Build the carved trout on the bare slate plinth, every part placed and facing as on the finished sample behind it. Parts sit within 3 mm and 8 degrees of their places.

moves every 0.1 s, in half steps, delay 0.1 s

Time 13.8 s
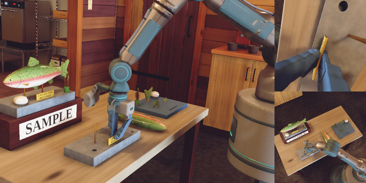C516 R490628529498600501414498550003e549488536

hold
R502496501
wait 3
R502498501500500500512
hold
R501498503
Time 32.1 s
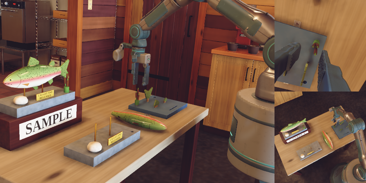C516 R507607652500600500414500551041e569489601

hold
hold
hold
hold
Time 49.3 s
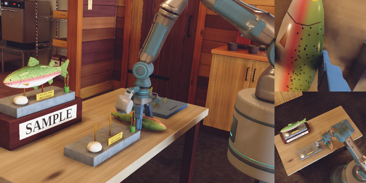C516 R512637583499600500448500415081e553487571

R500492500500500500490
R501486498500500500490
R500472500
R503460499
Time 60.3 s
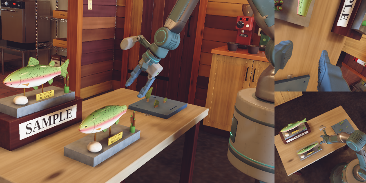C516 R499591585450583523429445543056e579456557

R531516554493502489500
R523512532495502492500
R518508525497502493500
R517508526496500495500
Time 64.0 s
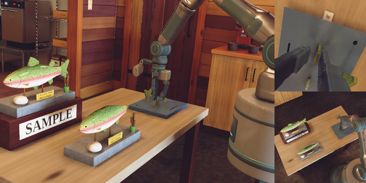C516 R533625650499600501414499551015e576486607

R505526496
R505508496
hold
R501496498
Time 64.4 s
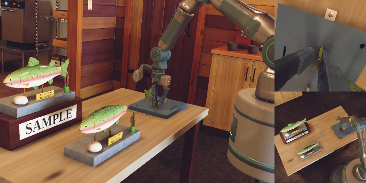C516 R533630650499600501414498551014e574490608

R501498498500500500486
hold
hold
hold
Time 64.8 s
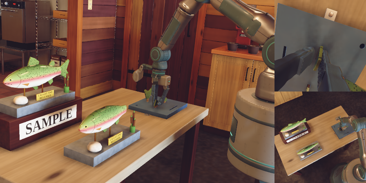C516 R533631650499600501414498551009e574490608

hold
hold
R501496498
R501486498
R502470497
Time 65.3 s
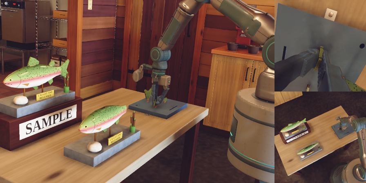C516 R533630650499600501414498551005e574490608

R499446490
R493428480
R479432453502500501500
R466448424503500502500
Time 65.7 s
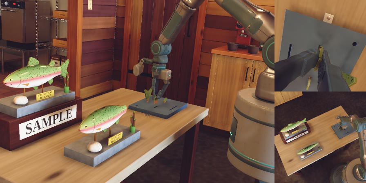C516 R532621648498600502414498551005e577482605

R459462405505500503500
R455466403505500503500
R458468403505500503500
R457466404505500503500
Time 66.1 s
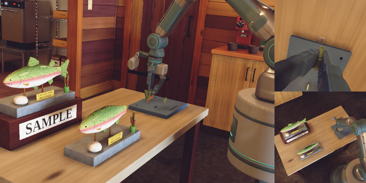C516 R524612630497600505414494551005e575473591

R458466403502500504500
R455468403502498504500
R455468403504498505500
R455468403504500505500
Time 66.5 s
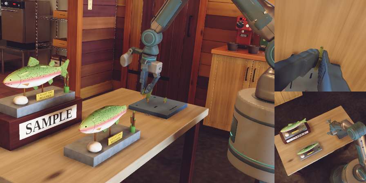C516 R515605610494599509414490550005e573467578

R458468403504500505500
R458468403502500504500
R457468404505500503500
R456468406505500503500
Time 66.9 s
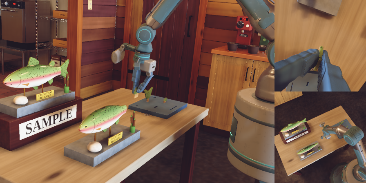C516 R505599590491599512414486550005e572463564

R457468404504498505500
R457468404502498504500
R457468404504500505500
R456468406504500505500
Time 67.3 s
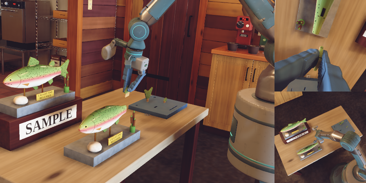C516 R496593569488598516415482549005e571462552

R456468406504498505500
R456468406502498504500
R456468406504500505500
R460472408504500505500
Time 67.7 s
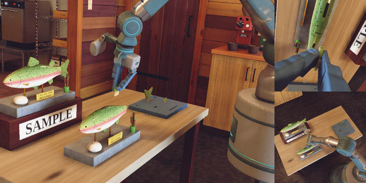C516 R486586549486597519415478548005e569463541

R467496422
R476524443501500503500
R487536471501500503500
R496530491
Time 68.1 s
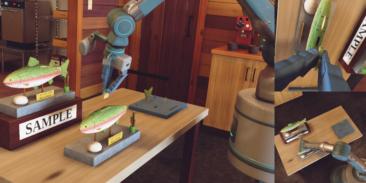C516 R478587531484596522416475548005e564469531

R502514501
R503504502
hold
hold
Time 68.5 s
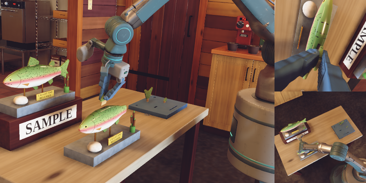C516 R478590531483596522416474547005e563470531

hold
hold
R504496505
hold
R504496505
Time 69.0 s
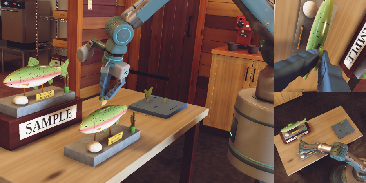C516 R478590531483596522416474547005e563470531

hold
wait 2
R502498501
R502502501
R503504499500498500500
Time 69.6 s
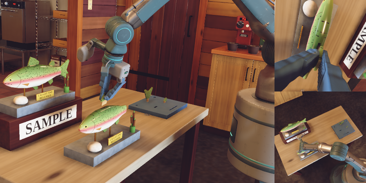C516 R478590531483596522416474547005e563470531

R503502499
R503502499
R503502499
R502504501
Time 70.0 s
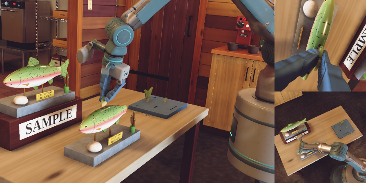C516 R478592531483596522415474547005e563471531

R502504501
R504504500
R505500499
R507498497498500499500
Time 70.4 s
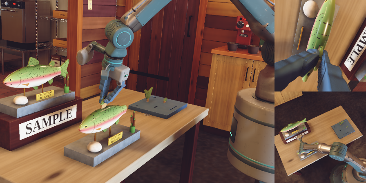C516 R478593531483596522415474547005e562471531

R502500497496500495500
R498500499493502491500
R499502502489502487500
R500502504484502488500
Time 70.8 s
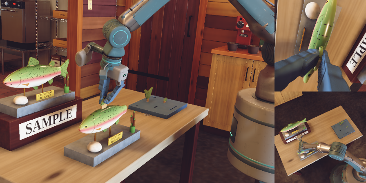C516 R478593530488597519415480548005e561472531

R500504504480502490500
R501504505481500493500
R501504505483500494500
R500506504483500494500
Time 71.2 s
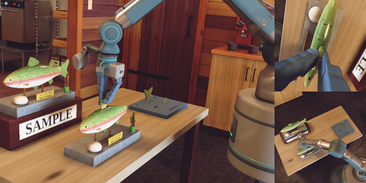C516 R478595531495600506414493550005e559475535

R500506504489500496500
R502506504
R504506500
R504506500
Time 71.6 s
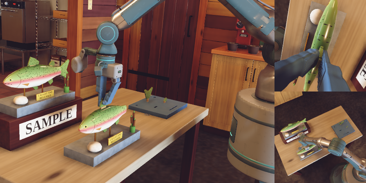C516 R477597531498600499414498551005e557477538

R502504501
hold
hold
R502498501500500500514
hold
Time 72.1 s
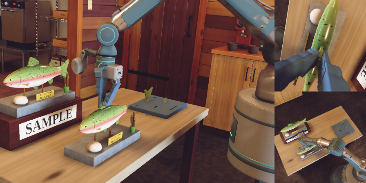C516 R477598531498600500414498551005e556478538

hold
hold
hold
hold
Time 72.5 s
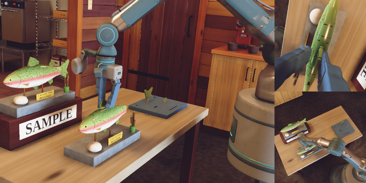C516 R477598531498600500414498551020e556478538

hold
R501486503
R501472503
R501446503
R504424505
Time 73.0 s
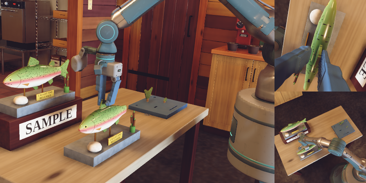C516 R477594531498600500414498551020e557477538

R516430531
R533456562
R543490587497500501500
R548512594
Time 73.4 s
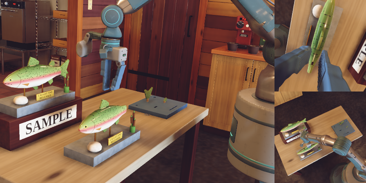C516 R481583540497600499414498550020e563469542

R552524599498500499500
R553524597498500499500
R551524598497500501500
R551524598
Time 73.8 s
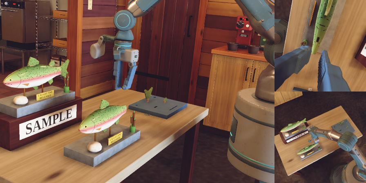C516 R491588560497600497414499550020e567465552

R551524598
R552524596499502502500
R551524598
R551524598500500500500
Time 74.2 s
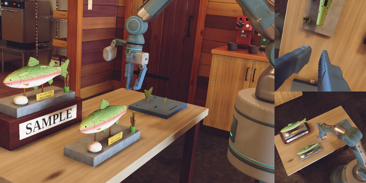C516 R501594581496600496414499551020e570464563

R552526596498500499500
R550526595497500501503
R549524597
R550524595
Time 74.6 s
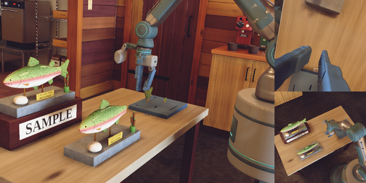C516 R512600602495600494414499551020e573466576

R550524595500500500500
R550524595
R549526597499500502500
R550524595
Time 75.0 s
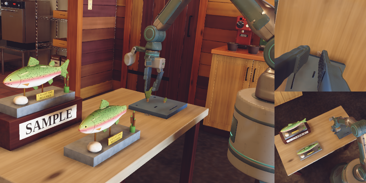C516 R523606626495600492414499551023e577471592

R550524595
R548524594500502500500
R548524594
R548524594499500502500
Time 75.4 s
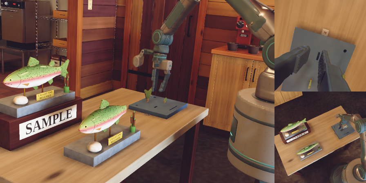C516 R532611644494599491414500551023e580476602

R548524594
R550526595499500502500
R547526589
R541524579
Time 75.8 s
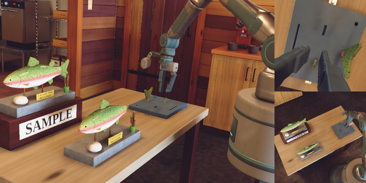C516 R542617665493599489414500551023e586485615

R527524551
R513524524
R504518505
hold
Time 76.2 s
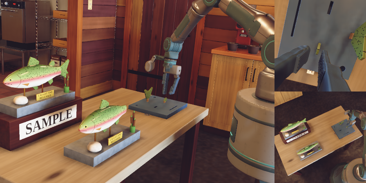C516 R547623675493599490414500551023e589493622

hold
R502496497500500500500
hold
hold
R502502497
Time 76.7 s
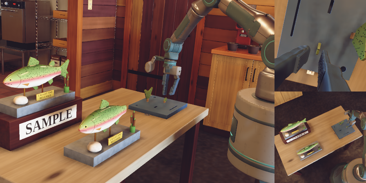C516 R547623675494599490414500551023e589494622

R502510497501502503496
R502524497
R502534497500500500491
R503530495
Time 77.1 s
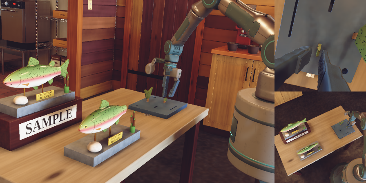C516 R547627675492599490414499552015e589495623

R503520495
hold
R504500498
R502496497502500501486
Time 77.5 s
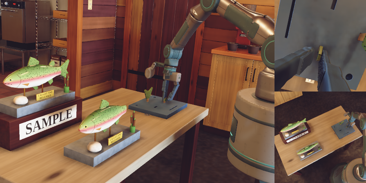C516 R547631674493599490414499551014e588499625

hold
R501496498500500500500
hold
hold
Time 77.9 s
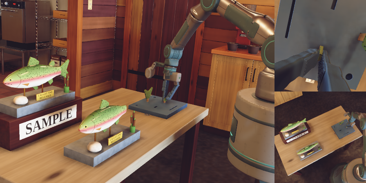C516 R548631674493599490414499551005e588499624

R502486497
R500474496
R493458480
R481450458498500499500
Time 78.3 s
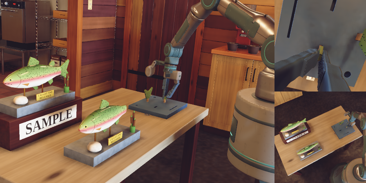C516 R547628674493599490414499551004e588497624

R468450432498500496500
R460462411497500493500
R455470400496500495500
R453470399496500495500
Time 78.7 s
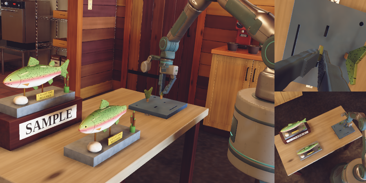C516 R540620659496599489414502552004e585487615

R455468400496500495500
R455468400496500495500
R455470400495500497500
R455470400495500497500
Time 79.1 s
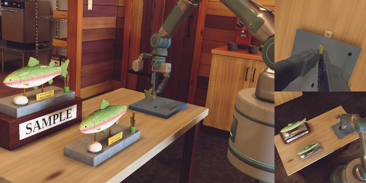C516 R530614638499599487415506552004e578480604

R455470400496500495500
R455470400496498495500
R455470400
R455470400498500496500
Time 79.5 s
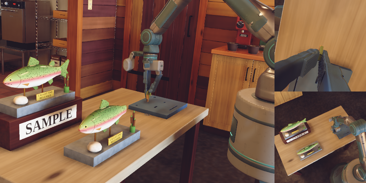C516 R520608617502599484414510551004e573475592

R455470400496500495500
R453470399496500495500
R454470402495500497500
R455470400495500497500
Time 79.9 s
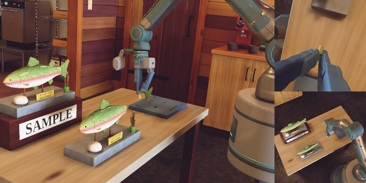C516 R510602596506598483415514551004e569472580

R455470400496500495500
R455470400496500495500
R454470402
R454472402497500498500
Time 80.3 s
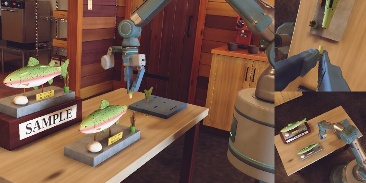C516 R500596575509598480415518550004e565471568

R458476407496500495500
R462484416
R475500445497500498500
R489514475
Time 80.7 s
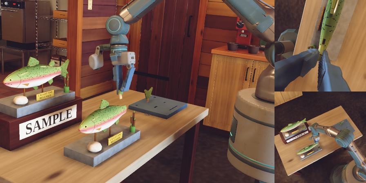C516 R491592556512597479416521550004e561473559

R499516495
hold
hold
hold
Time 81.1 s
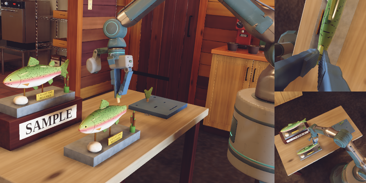C516 R491595555512597478416522550004e559475557

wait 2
R503500502
R503502502501500503500
R503504502
R502502501
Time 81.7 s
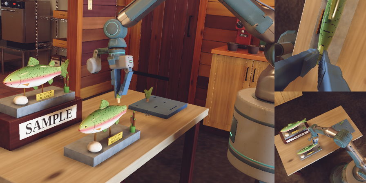C516 R491596555511597478416521550004e559475558

R502502501
R503502502502500501500
R503502502
R502502501
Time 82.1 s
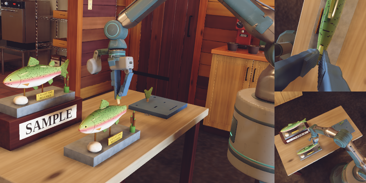C516 R491597555511597479416520550004e558476558

R502504501
R502504501
R499502502
R499500502502500504500
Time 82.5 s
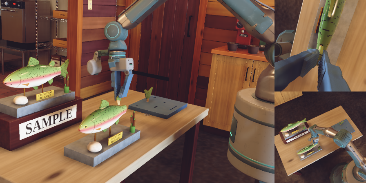C516 R491598555510597479416520550004e558476558

R500500500505500510500
R502498497508500514500
R502498497510502515500
R502500497510502515500
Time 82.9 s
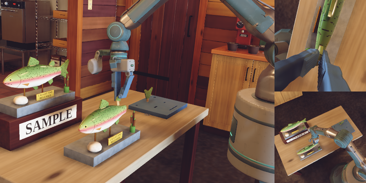C516 R490598555505598482415513550004e560474557

R504504498510500515500
R505504499506498513500
R505504499505500510500
R504506500505500508500
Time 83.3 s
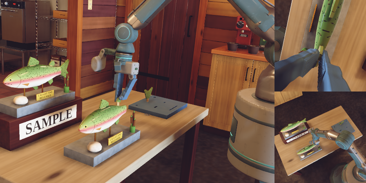C516 R491599555494599488414501551004e563470554

R504508500504500505500
R502508501502500504500
R502508501
hold
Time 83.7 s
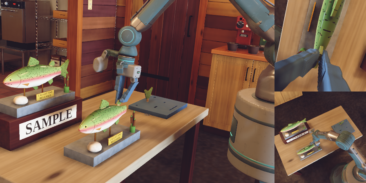C516 R491601555490599491414496551004e563469553

R504500500
hold
hold
R503500499500500500514
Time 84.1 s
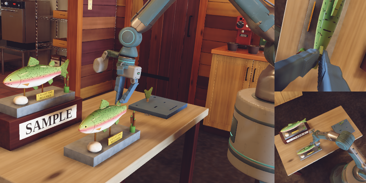C516 R491602555489599491414495551004e563469553

R502500501
hold
hold
hold
hold
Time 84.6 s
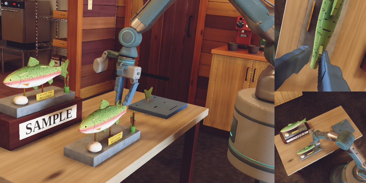C516 R491602555489599491414495551020e563469553

R503494499
R502482501
R502466508
R506452525
R516454547501500498500
